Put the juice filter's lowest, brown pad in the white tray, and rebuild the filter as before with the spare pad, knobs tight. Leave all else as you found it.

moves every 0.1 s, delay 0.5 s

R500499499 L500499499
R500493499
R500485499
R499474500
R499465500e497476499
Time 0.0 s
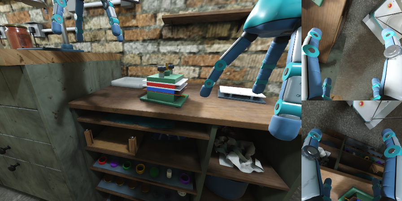C521 R537514284501600500419501558126t500427623i572500623m500572623r428500623e598470249 L466489324500600501582500442126t500573623i573500623m500427623r427500623e396449323 E535521

R500465500e497469497
R500472499e498473496 Le500499499
R500483499
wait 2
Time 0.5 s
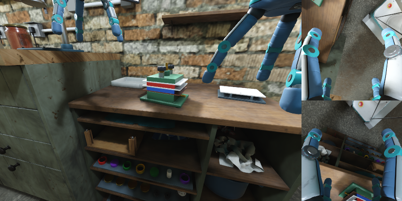C521 R537504284500600500419501558126t500427623i572500623m500572623r428500623e598464248 L466489324500600501582500442126t500573623i573500623m500427623r427500623e396449323 E535521

R499499499
hold
hold
hold
R499498499
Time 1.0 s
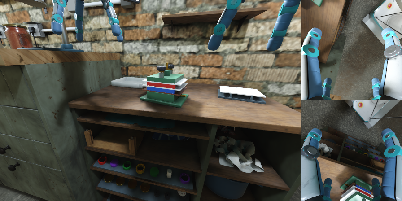C521 R537496284500600500419500558126t500427623i572500623m500572623r428500623e597456247 L466489324500600501582500442126t500573623i573500623m500427623r427500623e396449323 E535521

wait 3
B504500504
B514500513
L500499501 B527501527
B540502540
R500499502 L499500501 B550503549
R500499501 B558504553
B561505553
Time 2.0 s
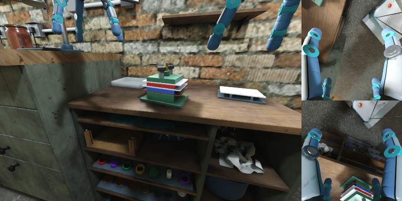C521 R537496284500600500419500558126t500427623i572500623m500572623r428500623e597456248 L466488324500600501582500442126t500573623i573500623m500427623r427500623e396449323 E535521

B561507548
B556508540
B549509525
L500498500 B539510513
R500498498 L500498499 B526511502
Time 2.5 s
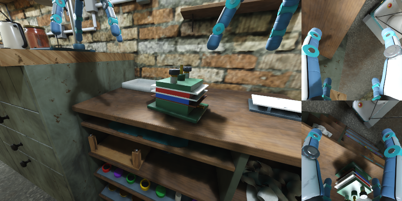C521 R537496284500600500419500558126t500427623i572500623m500572623r428500623e597456248 L466489324500600501582500442126t500573623i573500623m500427623r427500623e395449323 E535521

B512512489
hold
hold
hold
hold
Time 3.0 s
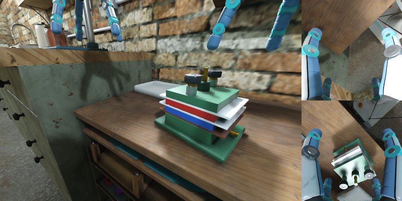C521 R537496284500600499419501558126t500427623i572500623m500572623r428500623e597456247 L466489324500600500582500442126t500573623i573500623m500427623r427500623e395449322 E535521

hold
hold
hold
hold
B500500500 E499500
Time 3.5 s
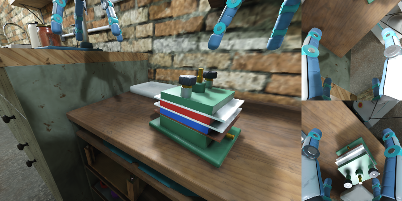C521 R537496284500600500419500558126t500427623i572500623m500572623r428500623e597456247 L466488324500600501582500442126t500573623i573500623m500427623r427500623e396449323 E535521

E486501
E459502
E429503
E412503
E417503
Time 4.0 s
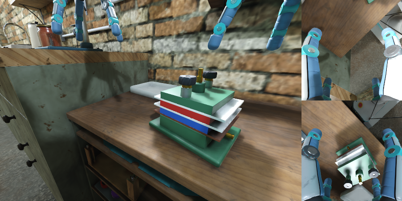C521 R537496284500600500419500558126t500427623i572500623m500572623r428500623e597456248 L466488324500600501582500442126t500573623i573500623m500427623r427500623e396449323 E535521

E443502
hold
hold
hold
hold
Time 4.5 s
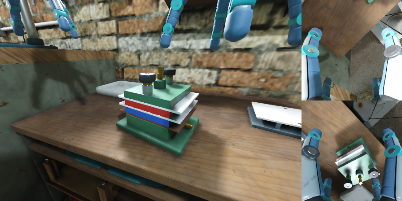C522 R516496293500600500404500528126t500427623i572500623m500572623r428500623e585455278 L436488308500600501596500472126t500573623i573500623m500427623r427500623e370449284 E516522

hold
hold
R494499501500517500500t500503500i497500500m500497500r503500500 L499501503500514500500t500497500i496500500m500503500r503500500
R488499503500534500500t500512500i489500500m500489500r511500500 L498504508500528500500t500488500i488500500m500512500r512500500
R483499505500545500500i488500500m500488500r512500500 L497506511500539500500t500488500i488500500m500512500r512500500
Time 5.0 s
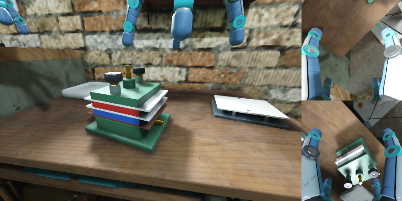C522 R509495295500600500402500518126t500427623i572500623m500572623r428500623e579455287 L428488301500600501598500482126t500573623i573500623m500427623r427500623e364448270 E510522

R481499505500551500500t500510499i489500499m500489499r511500499 L496507513500547500500t500490500i489500500m500511500r511500500
R480499505500555500500t500507499i490500499m500490499r510500499 L496507514500551500500t500493500i489500500m500511500r511500500
R481499506500555500500t500506500i489500500m500489500r511500500e482489498 L496507514500551500500t500495500i489500500m500511500r511500500
R481499506501555500500t500505500i488500500m500488500r512500500e482488497 L497507514500550500500t500495500i489500500m500511500r511500500
R481500505500555500500t500505500i488500500m500488500r512500500e481490497 L496507514500550499500t500494500i489500500m500511500r511500500
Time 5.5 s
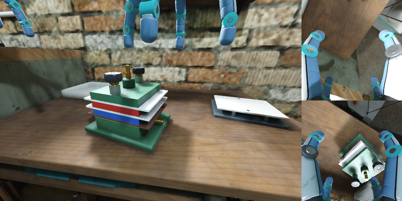C522 R505496296500600500418500557112t500437624i563500624m500563624r437500624e575453287 L427490304500600500586500449112t500563624i563500624m500437624r437500624e365450271 E510522

R481500505500555500500t500507500i488500500m500488500r512500500e481491497 L496508514500551499500t500493500i489500500m500511500r511500500e501503503
R482500505500555500500t500508500i488500500m500488500r512500500e481491496 L497507513500550500500t500492500i488500500m500511500r512500500
R482500505501555500500t500509500i488500500m500488500r512500500 L497505511500543500500t500491500i488500500m500512500r512500500
R482501505501554500500t500509500i488500500m500488500r512500500 L497505509500535500500t500491500i488500500m500512500r512500500
R485503504500548500500t500512500i495500500m500495500r505500500 L498502505500520500500t500489500i494500500m500506500r506500500
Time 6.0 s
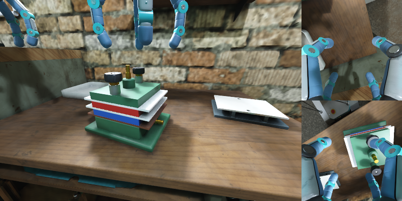C522 R494496300500600500507500600087t500447623i547500623m500547623r453500623e564448286 L425494313500600500508500400087t500553624i547500624m500453624r453500624e365454275 E510522

R490503503500538501500t500512500i495500500m500495500r505500500 Lt500488500i494500500m500506500r506500500
R495502501500522501500t500512500i497500500m500497500r503500500 L500499499501501500500t500490499i498500499m500502499r502500499
R498500499500508500500t500508498i484500495m500484495r516500495 Lt500490497i483500494m500518494r518500494
Rt500502500i498500500m500498500r502500500 L500498499500500500500t500496500i498500500m500502500r502500500
Rt500509497i488500496m500488496r512500496 Lt500491497i488500496m500512496r512500496
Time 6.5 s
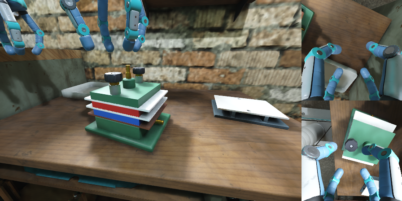C522 R485497303500600500587500550057t500460623i531500623m500531623r469500623e554444284 L424498318500600500443500418058t500540624i531500624m500468624r469500624e366455277 E510522

Rt500500501i506500502m500506502r494500502 Lt500500501i506500502m500494502r494500502
L500499499
R500498499
L500498498r496500501
R500497499
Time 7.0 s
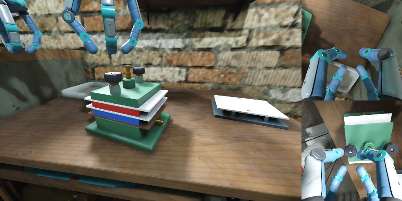C522 R483498303500600500595500531036t500473622i522500622m500522622r478500622e552444284 L424498318500600500442500419035t500526622i522500621m500478622r478500622e366455277 E510522

hold
hold
hold
R499511498501503500500
R498522497501505500500t500504500i496500500m500496500r504500500
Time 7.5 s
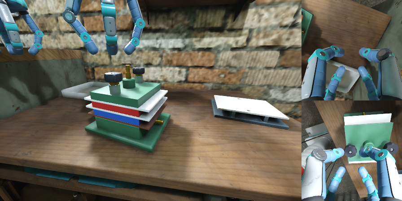C522 R483498303500600500595500531042t500472623i527500623m500527623r473500623e552444284 L424498318500600500442500419041t500527623i527500623m500473623r473500623e366455277 E510522

R499525498500504500500t500505500i495500500m500495500r505500500e499509503
R500521499t500505500i495500500m500495500r505500500
R500512499t500505500i495500500m500495500r505500500
Rt500505500i495500500m500495500r505500500
Rt500504499i494500498m500494498r506500498
R500499499500496500500t500513494i481500490m500481490r520500490
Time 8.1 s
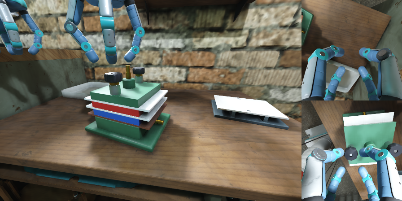C522 R483504303500600500596500527039t500474623i526500623m500526623r474500623e552447285 L424497318500600500442500419041t500527623i527500623m500473623r473500623e366455277 E510522

R500500499500475500500t500517490i476500485m500475484r526500484
R500499499500452500500i477500487m500476486r525500485
R500499500500442500500t500515492i479500488m500478488r523500487
R500498500500440500500t500517491i477500486m500476486r525500485e500507502
R500498500501440500500t500518489i475500484m500474484r527500483
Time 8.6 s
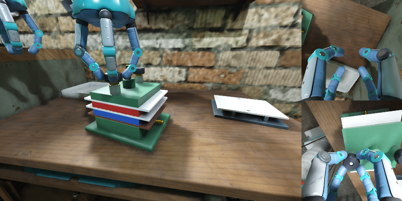C522 R483508303500600500596500527027t500480623i519500623m500520623r479500623e552449285 L424497318500600500442500419041t500527623i527500623m500473623r473500623e366455277 E510522

R500498500501440500500t500521487i471500480m500470480r531500479
R500498500500440500500t500520488i473500482m500472482r530500481
R500498500500440500500t500521487i471500481m500470480r531500479e500505501
R500498500501440500500t500524484i467500476m500467475r535500474
R500498500501439500500t500526481i465500472m500464471r537500470
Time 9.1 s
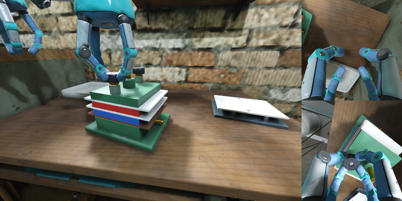C522 R483509303500600500537500593024t500481622i518500622m500518622r481500622e553453287 L424497318500600500442500419041t500527623i527500623m500473623r473500623e366455277 E510522

R500498500500439500500t500526482r537500471
R500498501500440500500t500526482
R500498501501440500500t500527481i464500471m500463470r538500469e499503501
R500498501501439500500 Le500500500
R500497501500439500500
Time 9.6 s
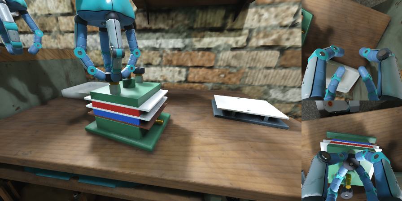C522 R483509302500600500433500574023t500482622i518500621m500518621r481500622e553457288 L424497318500600500442500419041t500527623i527500623m500473623r473500623e366455277 E510522

R499498501501440500500
R499498501501441500500
R499497501500440500500
R499497501500439500500e500502500
R499498500501439501500
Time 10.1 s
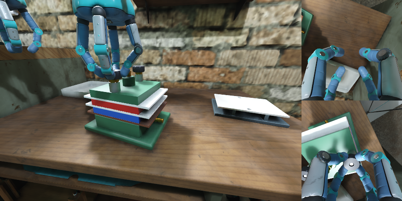C522 R483508302500600500405500470023t500482621i518500621m500518621r482500622e553460288 L424497318500600500442500419041t500527623i527500623m500473623r473500623e366455277 E510522

R499497500501441501500
R499497500500440500500t500521487i471500480m500470479r531500479
R499497500500439500500t500508497i489500495m500488495r512500495e498501500
R499497500501448500500t500499500i501500500m500501500r499500500
R499494500501489501500t500498500i502500500m500502500r499500500
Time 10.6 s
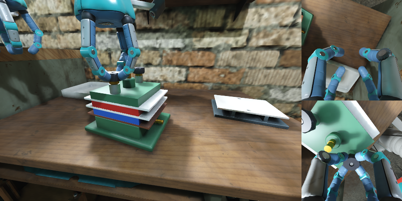C522 R483509302500600500485500401023t500482621i518500621m500518621r482500622e553463288 L424497318500600500442500419041t500527623i527500623m500473623r473500623e366455277 E510522

R499492500500534501500t500497500i503500500m500502500r498500500
R499491499500556500500t500496500i503500500m500503500r497500500e498492499
R500492499500560500500t500491501i510500501m500509500r490500500e498489499
R500495499500560500500t500491501m500509500e499493499
R500497499499560500500t500499501i502500501m500501501r499500501e500495499
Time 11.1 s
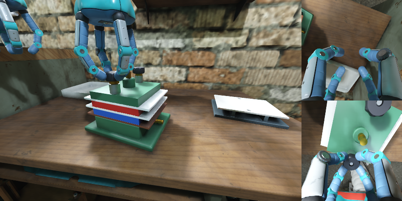C522 R483508303500600500574500432027t500480622i519500622m500520622r479500623e553464288 L424497318500600500442500419041t500527623i527500623m500473623r473500623e366455277 E510522

R500499498499560500500
R500500499500561500500
R500499500500560500500i499500500r502500500e502493499
R500499499500560500500
R500498499500560500500
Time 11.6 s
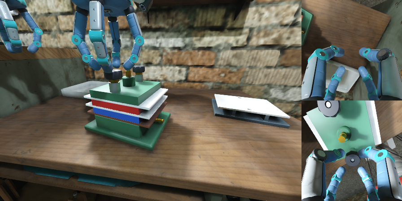C522 R483505303500600501481501402044t500471623i528500623m500529622r471500623e552460288 L424497318500600500442500419041t500527623i527500623m500473623r473500623e366455277 E510522

R500499499500560500500
R500499499500561500500e499495499
R500499499500560500500
R500498500500560500500e499491498
R500498500500561501500
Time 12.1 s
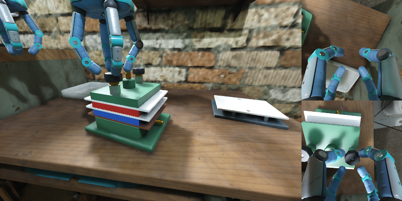C522 R483506303500600500403500475037t500475623i526500623m500525623r474500623e553458287 L424498318500600500442500419041t500527623i527500623m500473623r473500623e366455277 E510522

R500498499500561501500
R500499499500560500500e500493498
R500499499500560500500
R500499499500561500500e499490497
R500501499500560500500
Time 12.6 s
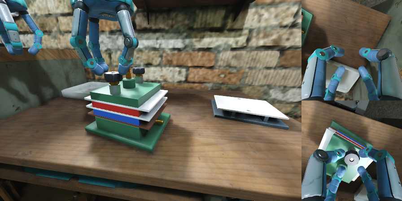C522 R483505303500600500435500576037t500475623i526500623m500525623r474500623e553454287 L424498318500600500442500419041t500527623i527500623m500473623r473500623e366455277 E510522

R499503500500560501500t500504500i496500500m500495500r505500500
R500505499500560501500t500505500i495500500e498493498
R500505499500557500500t500505500m500494500r506500500e497492497
R500503499500536500500t500504500i495500500e498495498
R500500499500513500500t500507497i491500496m500490495r511500495
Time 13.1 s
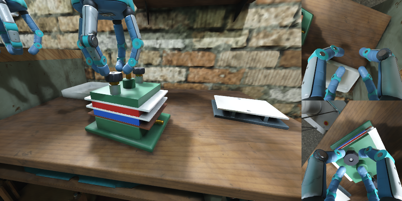C522 R483506303500600500541499591037t500475623i526500623m500525623r474500623e552449285 L424498318500600500442500419041t500527623i527500623m500473623r473500623e366455277 E510522

Rt500517491i477500487m500475486r526500486
R500499500t500521487i472500482m500470480r530500480
R500498500500496500500t500515492i480500489m500478488r523500487
R500498500500475500500i481500490r522500488
R500499499500452500500
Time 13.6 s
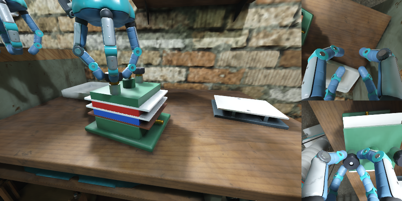C522 R483508303500600500596500527028t500479624i520500623m500520624r479500624e552446284 L424497318500600500442500419041t500527623i527500623m500473623r473500623e366455277 E510522

R500499499501442500500t500517490i478500487m500476485r525500485e501508503
R500499499500440500500t500515492i481500490m500479488r522500488
R500499500500440500500
R500498500500440500500i480500489m500478487r523500487
R500498499501440500500t500517491i479500488m500476486r525500486e501507502
